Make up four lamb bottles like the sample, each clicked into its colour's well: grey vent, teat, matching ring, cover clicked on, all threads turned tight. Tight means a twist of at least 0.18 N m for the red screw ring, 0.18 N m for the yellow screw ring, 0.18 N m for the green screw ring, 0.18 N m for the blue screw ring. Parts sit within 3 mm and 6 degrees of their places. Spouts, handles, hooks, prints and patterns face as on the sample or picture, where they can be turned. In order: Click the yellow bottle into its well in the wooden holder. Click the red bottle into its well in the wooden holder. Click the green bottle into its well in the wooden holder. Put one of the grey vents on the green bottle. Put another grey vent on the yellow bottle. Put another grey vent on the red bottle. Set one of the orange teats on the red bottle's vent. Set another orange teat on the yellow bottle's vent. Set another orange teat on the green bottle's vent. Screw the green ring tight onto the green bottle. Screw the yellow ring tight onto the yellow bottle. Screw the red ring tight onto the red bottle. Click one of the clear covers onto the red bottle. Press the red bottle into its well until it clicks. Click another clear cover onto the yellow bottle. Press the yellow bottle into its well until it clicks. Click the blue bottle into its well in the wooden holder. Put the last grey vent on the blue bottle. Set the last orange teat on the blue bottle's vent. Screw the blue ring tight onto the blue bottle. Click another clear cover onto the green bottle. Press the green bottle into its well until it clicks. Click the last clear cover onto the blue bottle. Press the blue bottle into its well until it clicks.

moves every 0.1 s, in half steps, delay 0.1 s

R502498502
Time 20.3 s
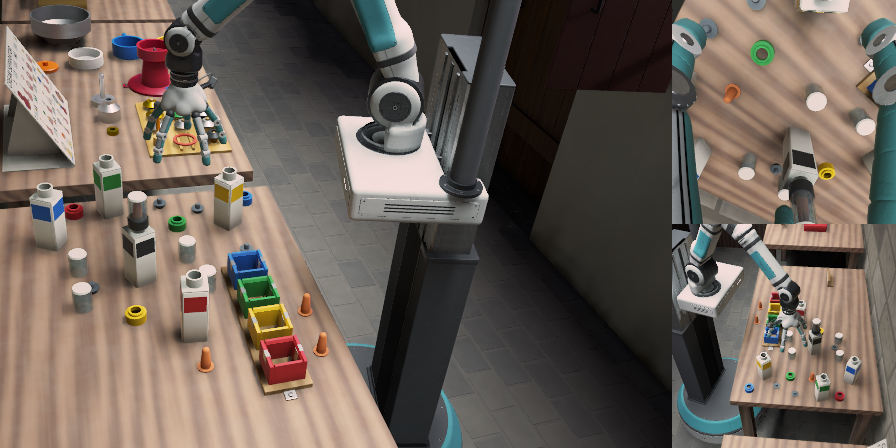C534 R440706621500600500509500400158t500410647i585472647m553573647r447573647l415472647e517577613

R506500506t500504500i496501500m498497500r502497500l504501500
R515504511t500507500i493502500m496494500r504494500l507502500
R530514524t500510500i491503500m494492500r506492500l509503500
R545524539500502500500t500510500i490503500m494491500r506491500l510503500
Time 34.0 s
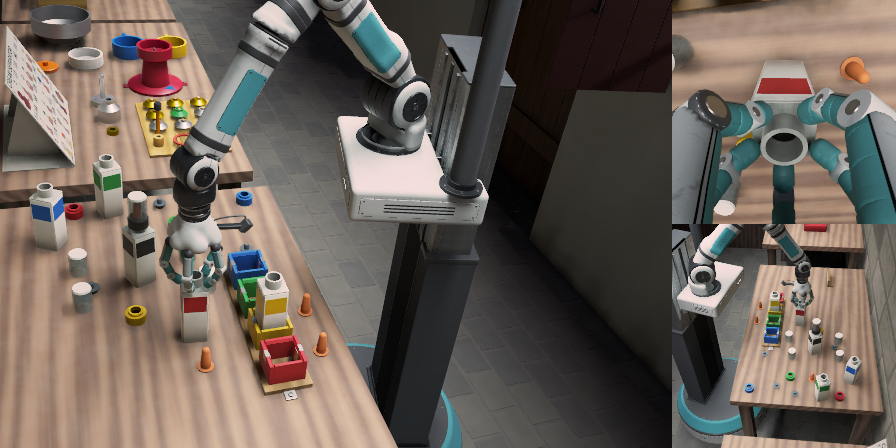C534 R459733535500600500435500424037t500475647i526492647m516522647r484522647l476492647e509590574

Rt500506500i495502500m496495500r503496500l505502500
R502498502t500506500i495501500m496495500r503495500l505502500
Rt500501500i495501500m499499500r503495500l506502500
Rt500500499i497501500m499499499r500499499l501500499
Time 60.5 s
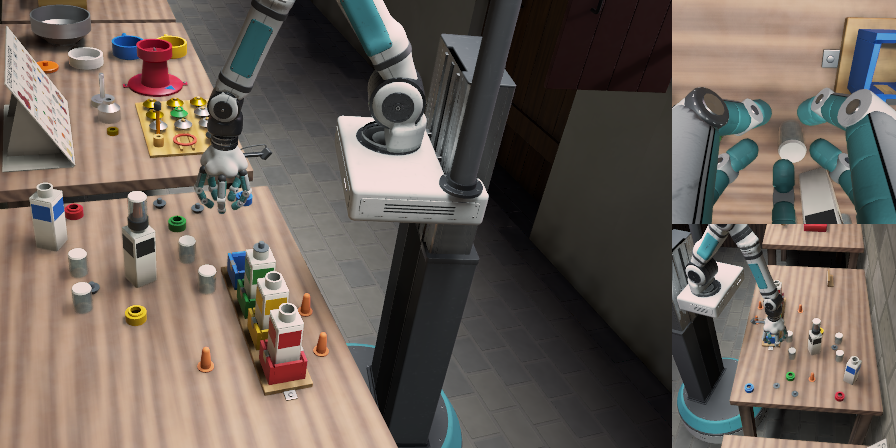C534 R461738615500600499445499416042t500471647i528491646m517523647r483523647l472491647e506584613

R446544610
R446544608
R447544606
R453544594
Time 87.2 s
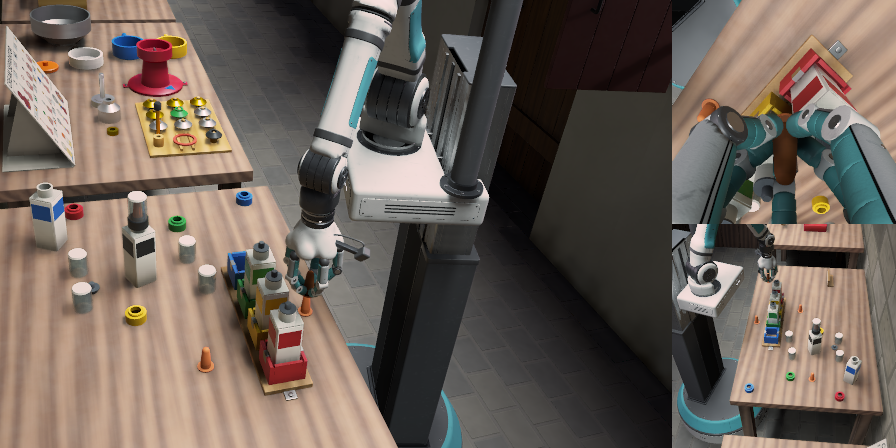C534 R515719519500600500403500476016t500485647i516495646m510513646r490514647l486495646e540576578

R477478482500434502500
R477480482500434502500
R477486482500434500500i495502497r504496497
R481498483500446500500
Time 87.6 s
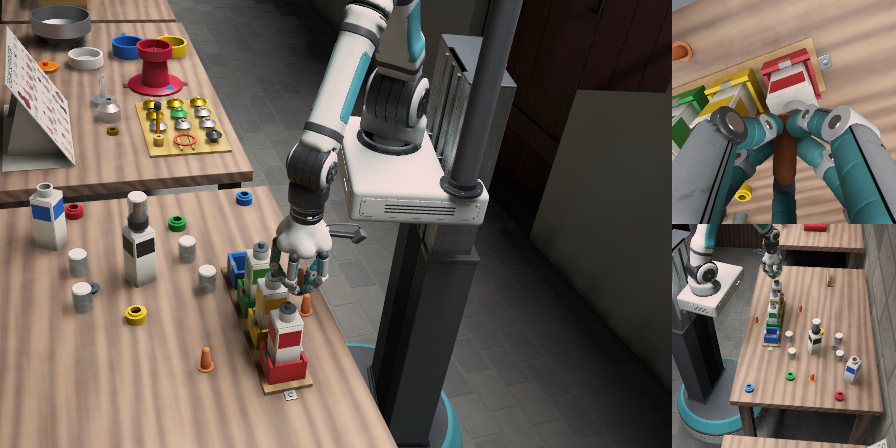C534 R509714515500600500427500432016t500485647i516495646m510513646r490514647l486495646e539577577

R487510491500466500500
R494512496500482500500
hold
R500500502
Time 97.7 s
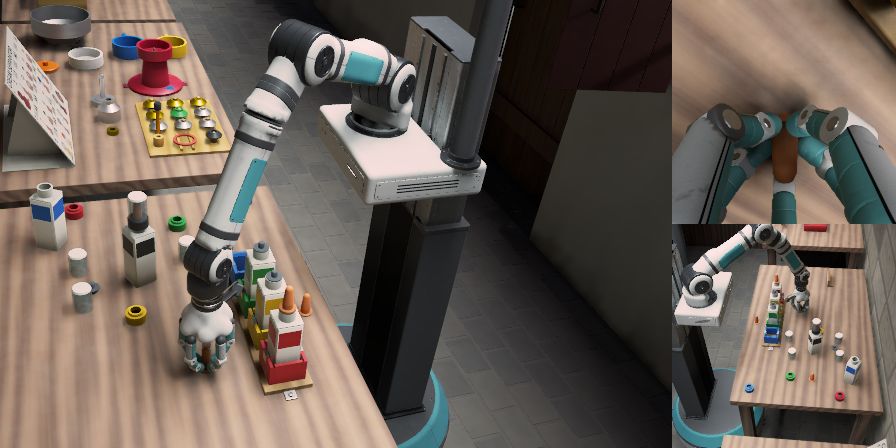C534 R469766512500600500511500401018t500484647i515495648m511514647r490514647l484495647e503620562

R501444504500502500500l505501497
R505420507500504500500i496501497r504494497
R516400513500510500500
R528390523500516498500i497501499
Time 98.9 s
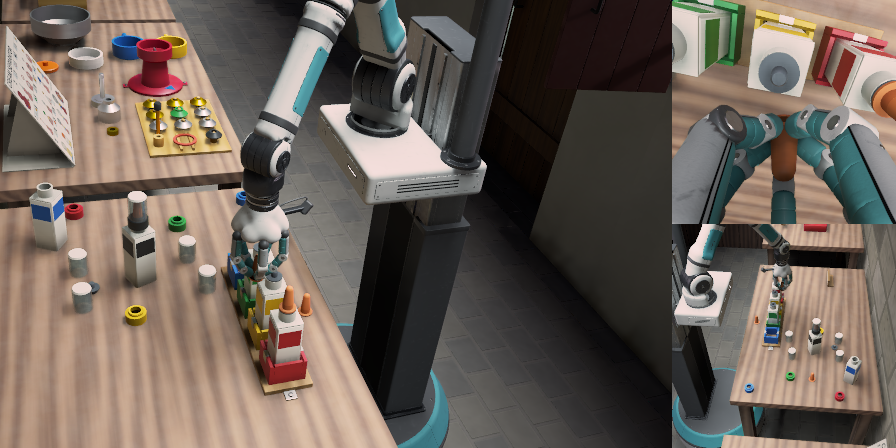C534 R495716533499600499453499412015t500485646i515495646m510513647r491512647l485495647e529578594

R528494523500518498500
R514510511500510500500
R503510505
hold
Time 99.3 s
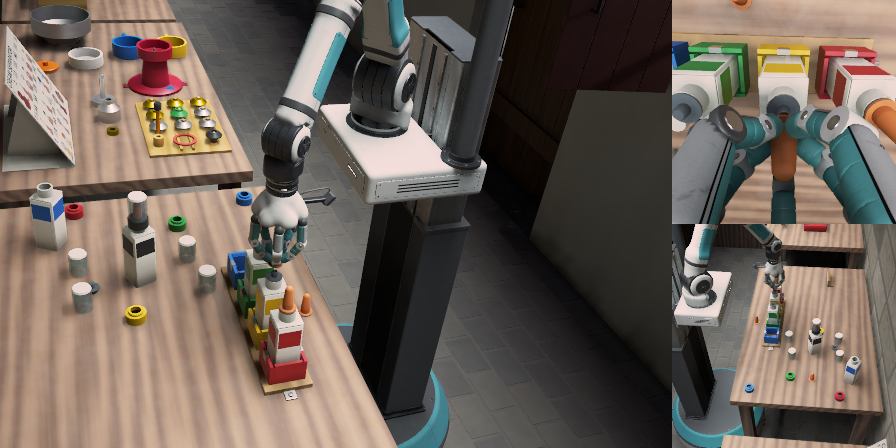C534 R499716536500600499445499416015t500485646i515495646m510513647r491512647l485495647e531577596

Rt500505498m497494498r504496498
R502498502
R502500502
R500508502
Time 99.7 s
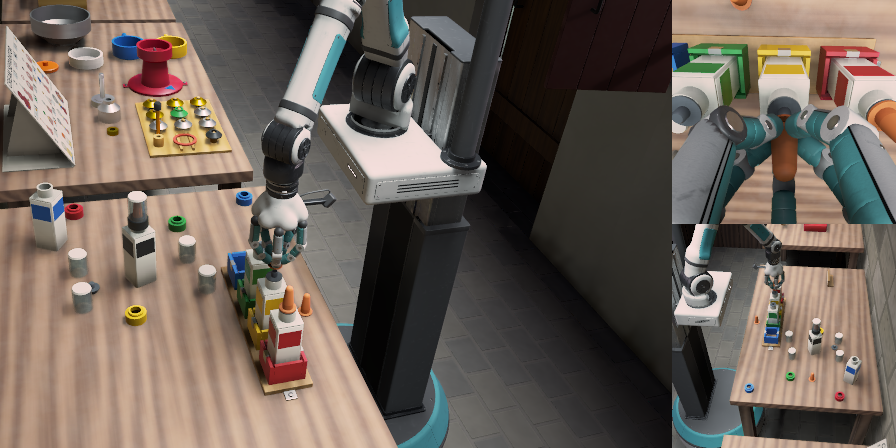C534 R499716536500600499445499416015t500485647i515495646m510513647r491513647l485495647e531577596

R500518502m496495496
R500522502
R500524502
R502520502
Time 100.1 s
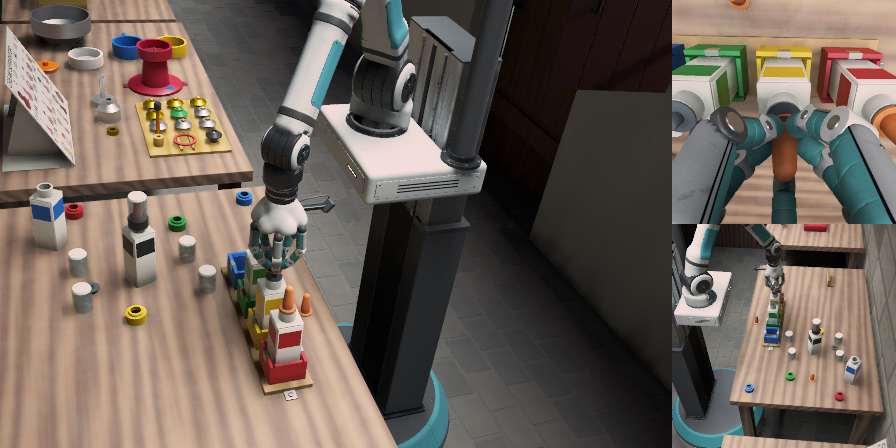C534 R499721536500600500445499416014t500485646i515495646m510513647r491513647l485495647e529579592

R502516502500500500500
hold
R500502502
hold
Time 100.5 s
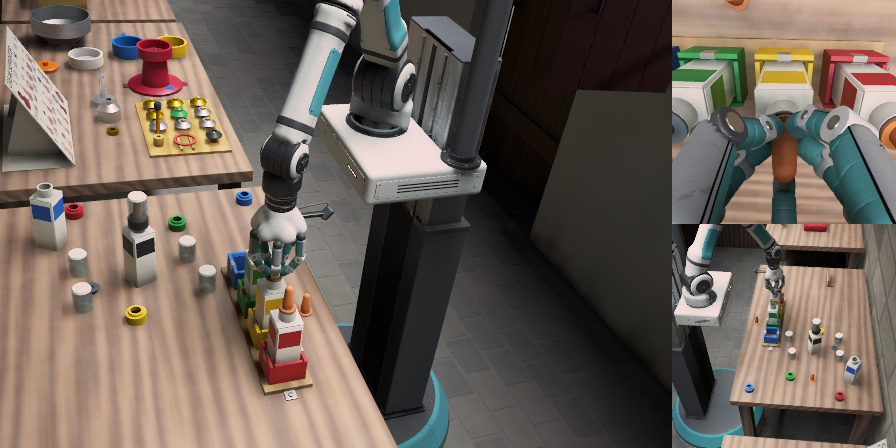C534 R499723536500600500445500416014t500486646i515495646m510513646r491513647l485495647e528580591

Rm496495497r503495497l504501498
Rt500503499i498501499m497496498r502496498l503500499
R502500502500502500500t500501499i499500499m499499499r501499499l501500499
R502502502500504500500t500499500i501500500m500501500r500501500l499500500
hold
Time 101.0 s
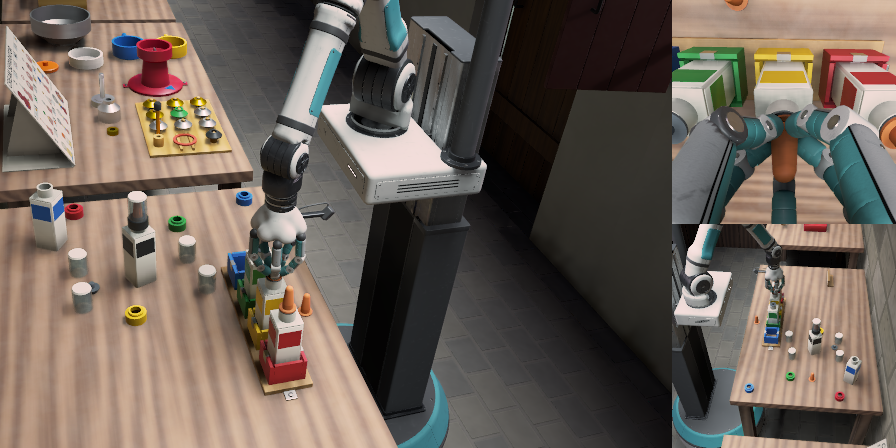C534 R499723535500600500444500417016t500485646i515495646m511513647r491513647l484495647e528580591

Rt500499500i501500500m501501500r499501500l499500500
Rt500499500i502500500m501501500r499501500l499499500
Rt500497500i503499500m502503500r498503500l497499500
Rt500492500i507498500m504506500r495507499l493498500
Rt500489500i509497500m505508500r494508499l491497500
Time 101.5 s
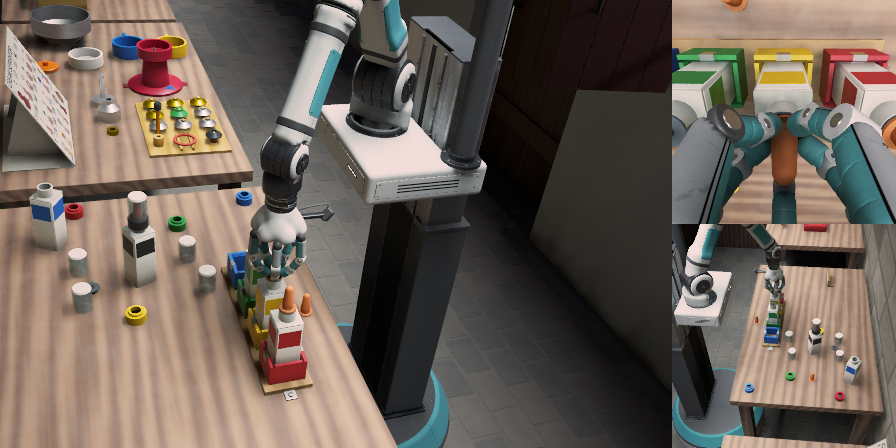C534 R499724535500600500444500417023t500481647i518494646m512516646r489516647l481494647e528580590

R502488502500498500500t500492500i507498501m503505500r495506500l494498500
R502472502500496500500
R500446502r499501500
R501428504
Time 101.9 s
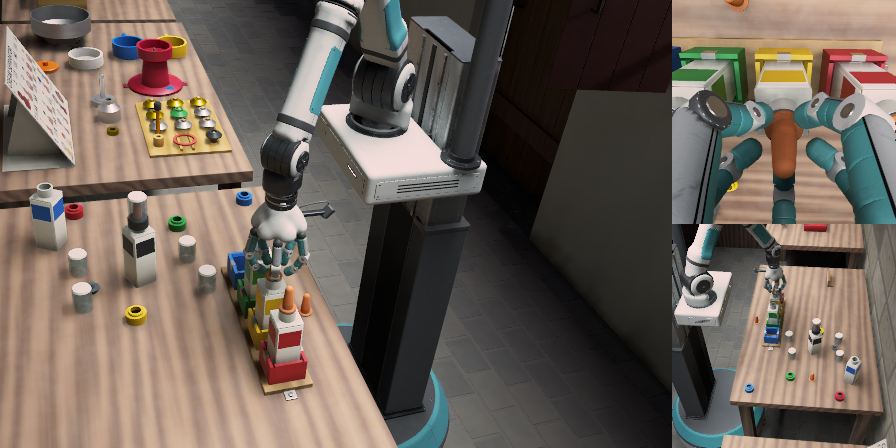C534 R499718535500600500445500416037t500473647i525492647m515521646r484522647l475492647e530578594

R508432512500506500500
R516450521500514500500
R528478538500526500500
R539502552500538500500
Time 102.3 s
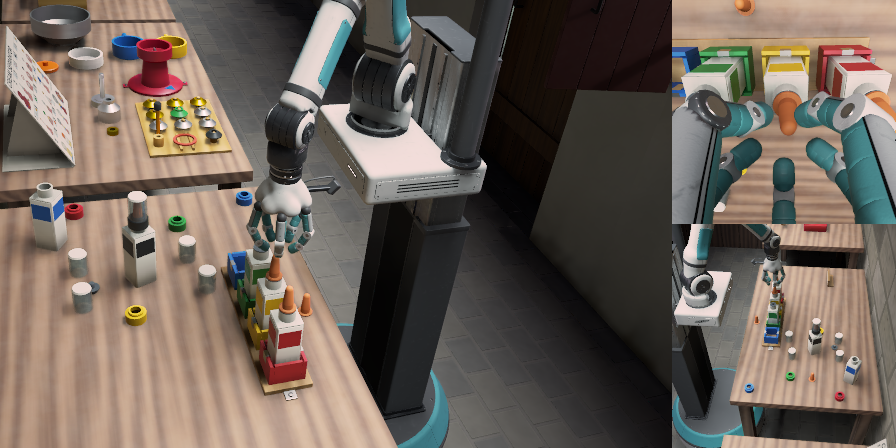C534 R501707539500600500439499421037t500473647i525492647m515521646r484522646l475492647e536573605

R546514559500544500500
R548518562500544500500
R546526561500544498500
R545540557500542498500
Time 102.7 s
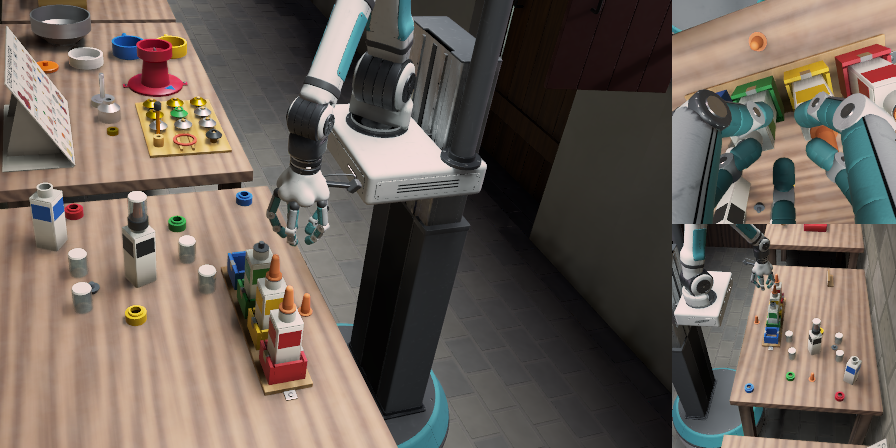C534 R511711551499600500417499445037t500473647i525492647m515521646r484522646l475492647e541571612

R533566543500532500500
R521592528500522500500
R509608516
R501612506
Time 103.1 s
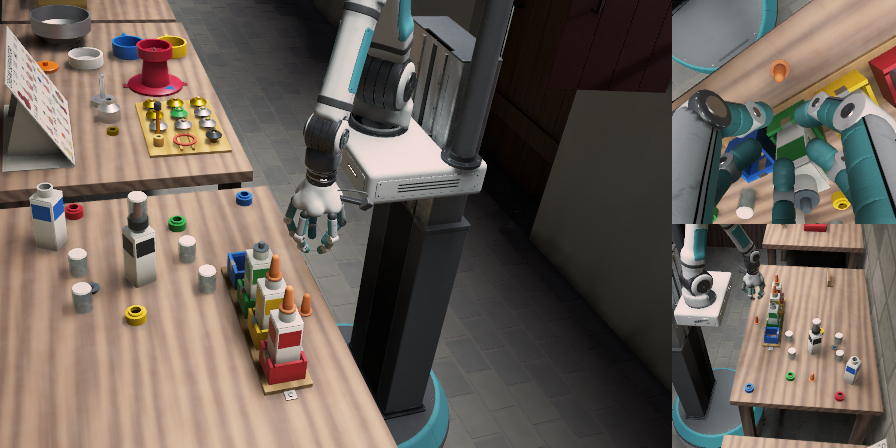C534 R518727559500600500407500464037t500473647i525492647m515521646r484522646l475492647e535575598

R500604502
R500588502
R501562504
R500536502
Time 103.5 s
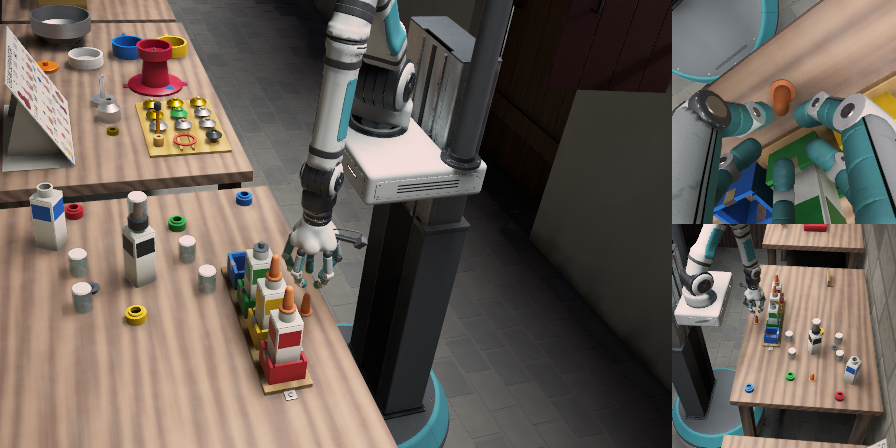C534 R517749559500600500407500464037t500473647i525492647m515521646r484522646l475492647e526588578

R500516502
hold
R502498502
hold
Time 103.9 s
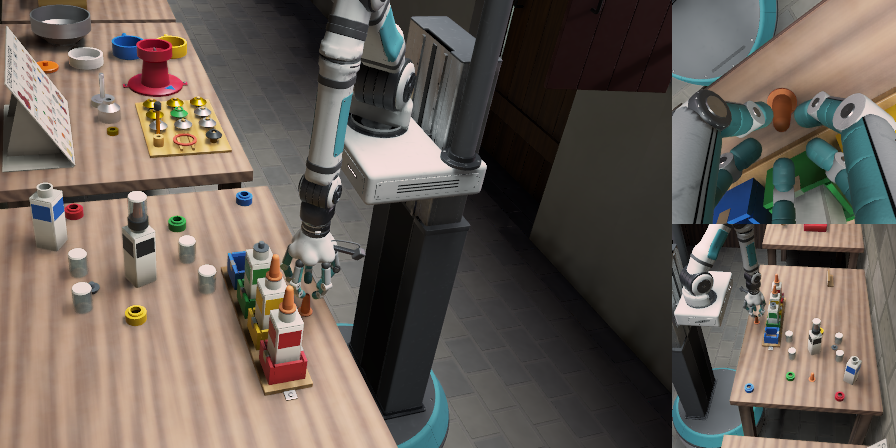C534 R517753559500600500407500464037t500473647i525492647m515521646r484522646l475492647e525590576

hold
R499506504
R499516506
R499528504
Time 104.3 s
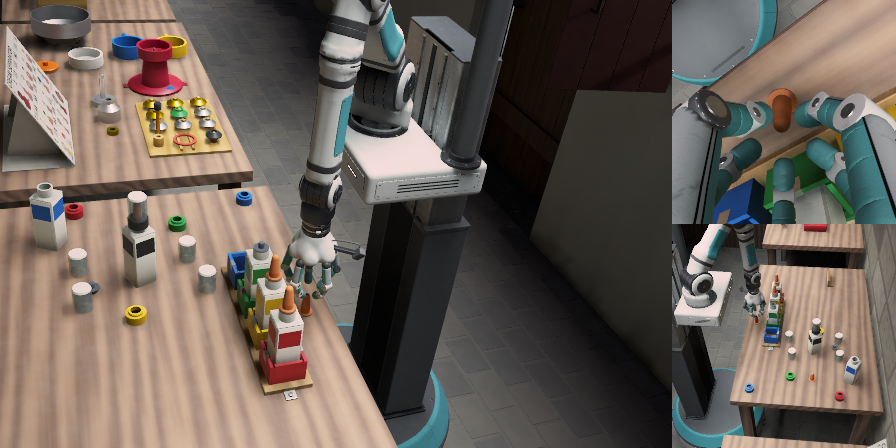C534 R517754560500600500407500464037t500473647i525492647m515521646r484522646l475492647e524591575

R499536504
R499526504
hold
hold
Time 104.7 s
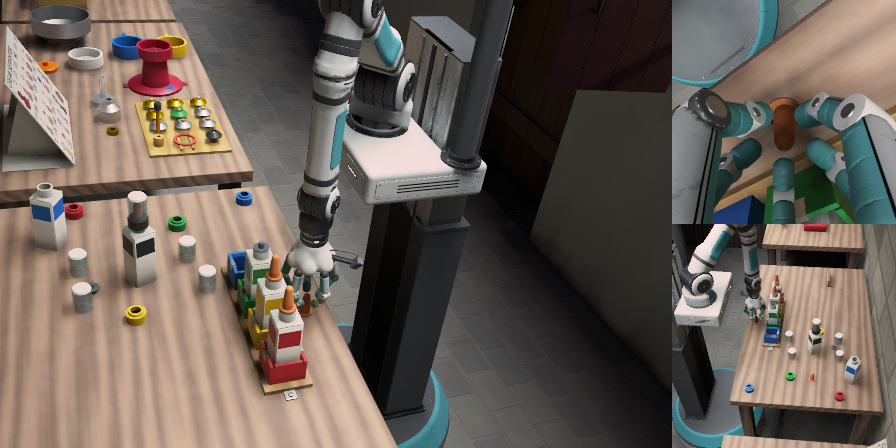C534 R517760560500600500407500464037t500473647i525492647m515521646r484522646l475492647e522596570

hold
R502518500t500501500i498501500m499499500r501499500l501500500
R502536500t500505500i495502500m497496500r503497500l505501500
R500534502i494502500r503496500
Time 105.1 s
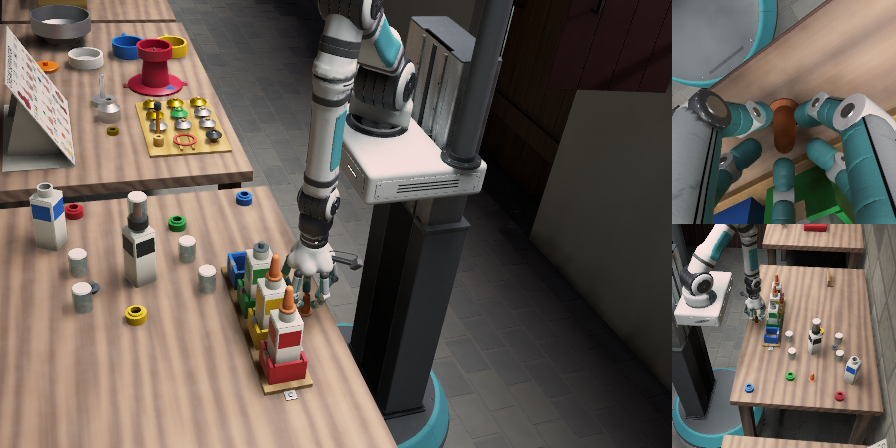C534 R517764560500600500407500464035t500474647i524492647m515520647r485521646l476492647e520600567

R500522502t500505500i494502500m497496500r503496500l505502500
Rt500505500i494502500m497496500r503496500l505502500
R502502502t500505500i494502499m497496500r503496500l505502500
Rt500505500i494502499m497496500r503496500l505502500
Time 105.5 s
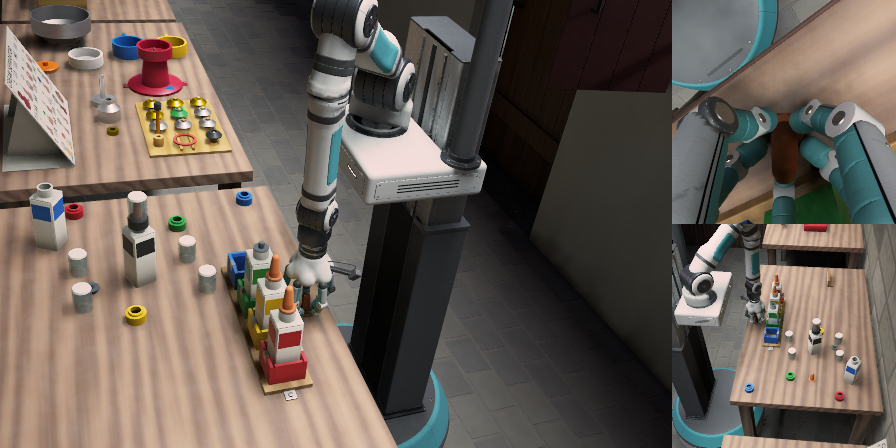C534 R517767560500600500407500464022t500481647i517495647m511515647r488516647l482494647e519603565

R500498502t500505500i494502500m497496500r503496500l506502500
Rt500505500i499500500m497496500r503496500l501500500
Rt500501499i497501498m498498498r502498498l504501498
R502498502t500503498i494502496m496495497r503495497l507502496
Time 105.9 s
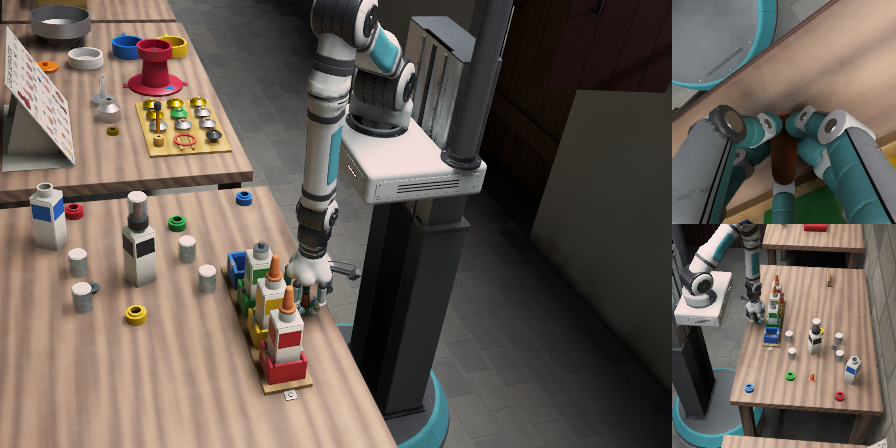C534 R517767560500600500407500464017t500484648i515495648m510514648r490515648l483495648e519602565

R502488502m496495496
R502472502t500503498m497496497l506502497
R500448502
R500424502
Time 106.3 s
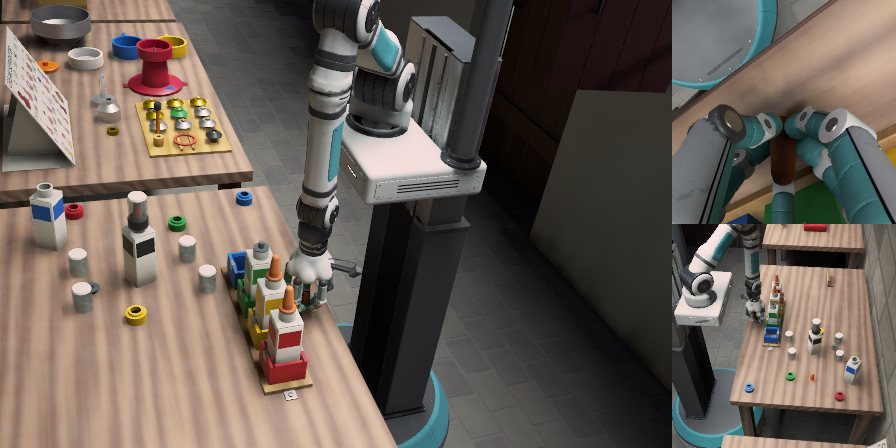C534 R517763560500600500407500464017t500484647i514496647m510513647r490514647l484495647e521597569

R498402502500498500500
R491388503500494500500
R477386502500484500500
R461390501502474500500
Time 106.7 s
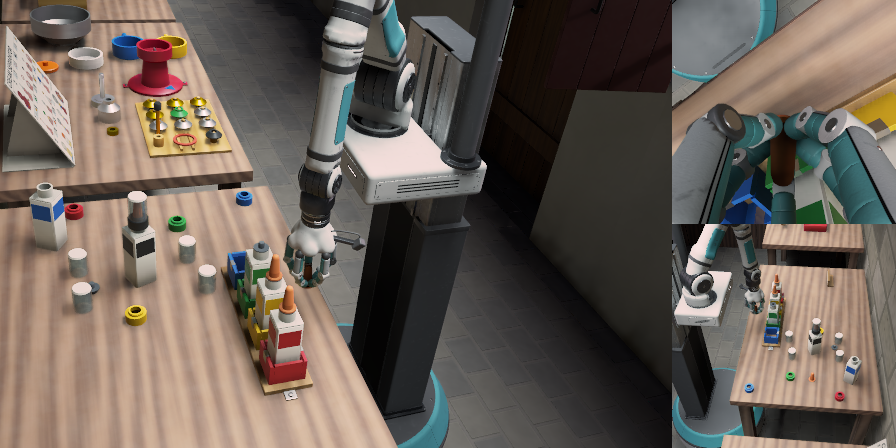C534 R515738560500600499409499459016t500484646i514496646m510513646r490514647l485495647e530579591

R447404499502464500500i496501498
R438418497500458500500
R435436498502456498500
R435448498502458500500
